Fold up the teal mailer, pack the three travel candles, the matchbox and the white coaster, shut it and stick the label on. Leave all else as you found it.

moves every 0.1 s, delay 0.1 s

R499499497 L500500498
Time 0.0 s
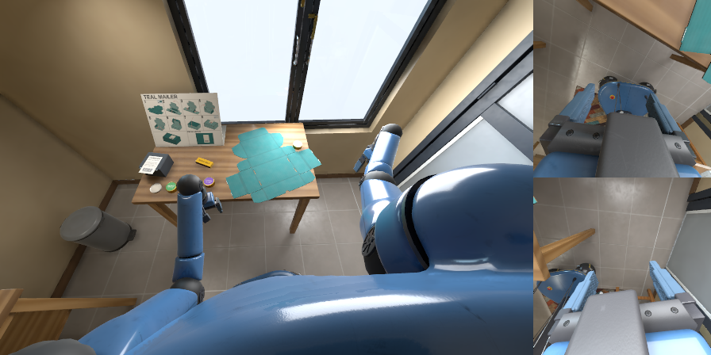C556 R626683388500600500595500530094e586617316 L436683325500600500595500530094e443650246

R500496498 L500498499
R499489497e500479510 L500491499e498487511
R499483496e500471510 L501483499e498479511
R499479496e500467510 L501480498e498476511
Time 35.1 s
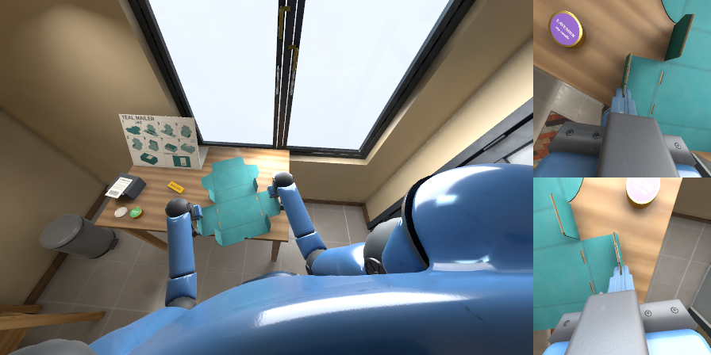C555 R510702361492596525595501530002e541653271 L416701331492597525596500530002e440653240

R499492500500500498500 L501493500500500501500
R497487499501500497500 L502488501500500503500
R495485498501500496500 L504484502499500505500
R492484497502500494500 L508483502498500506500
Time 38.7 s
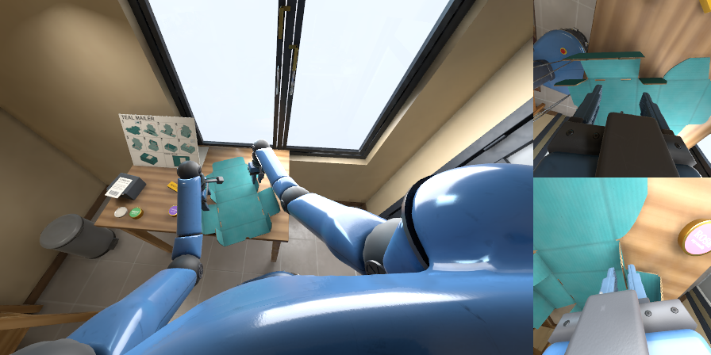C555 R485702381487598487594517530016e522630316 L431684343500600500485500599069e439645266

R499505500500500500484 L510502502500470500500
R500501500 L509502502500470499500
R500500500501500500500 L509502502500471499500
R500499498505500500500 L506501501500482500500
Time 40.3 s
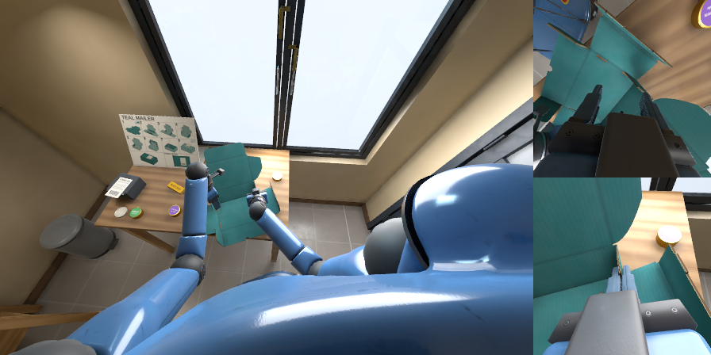C555 R486701368491558581598492516006e542654263 L437687344500600500434500575069e441645266

R502507493515499505500 L500516501
R500506496508499503500 L500516501
R500504499502500500520 L500514501
L500509500
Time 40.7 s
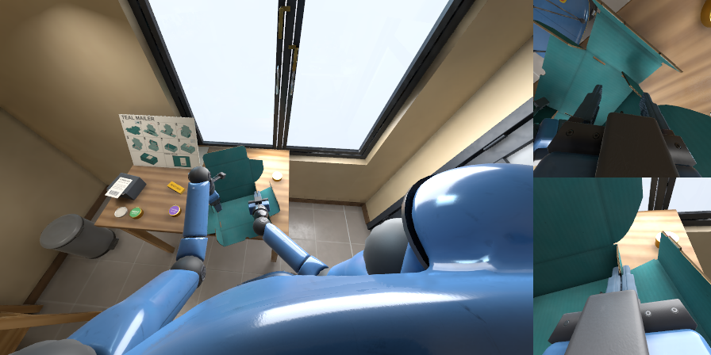C555 R486702365487541590599495516006e547654258 L437694344500600500434500575069e441645265

hold
R500503501499500500500
hold
hold
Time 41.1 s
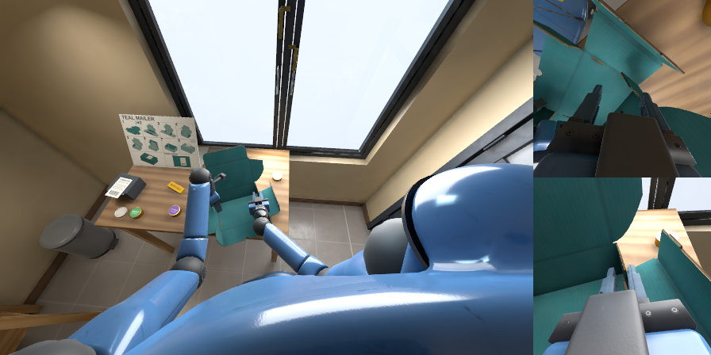C555 R486703365488542590599495516026e547654258 L436695345500600501434499575069e441646265

R500498499500499500504 L501503498
R503485495500497501500 L502504495
R506473489499495503500 L503507491
R512478475499494505500 L504509487
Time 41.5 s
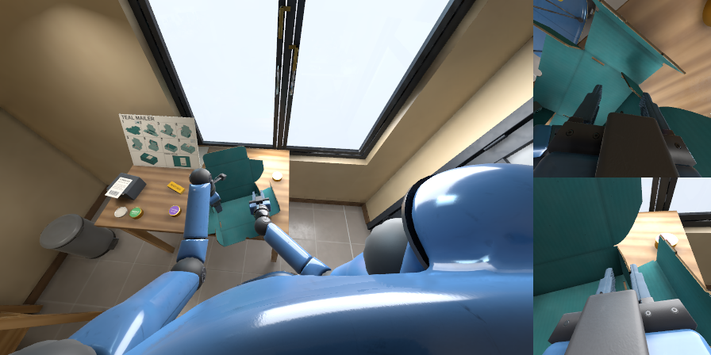C555 R487699363484542590598496519030e549654256 L437695344499600501434498575069e441646264

R517489461499495506500 L504510485
R519495454499496507500 L504511487
R519496453499496507500 L503510491
R519497453499496507500 L501508495
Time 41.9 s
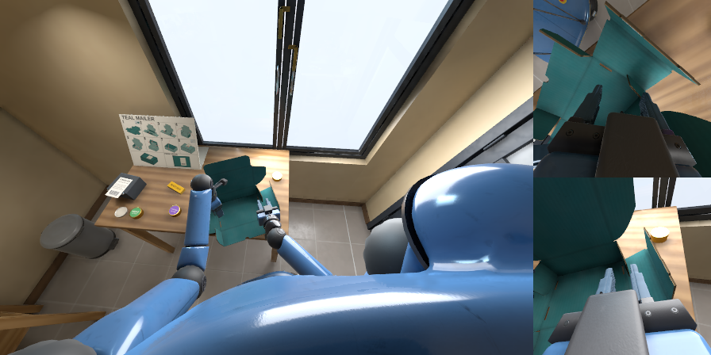C555 R494693346474541587596506526030e562651242 L438697339499600502434498575069e441648260

R518498457499497507500
R511499475
R503500493500499501500
hold
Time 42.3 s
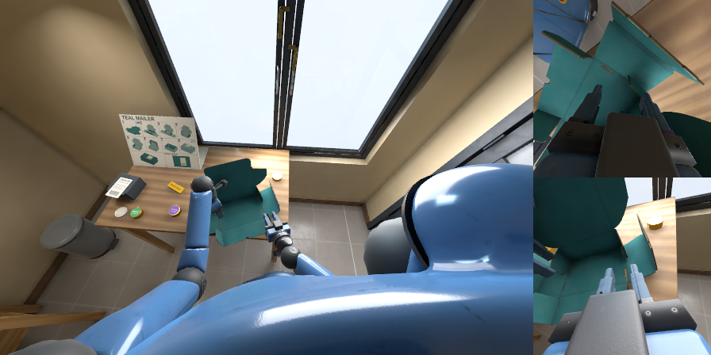C555 R500692331467540586594514530030e577644233 L438698338499600502434498575069e441649258

hold
hold
hold
R499500502
hold
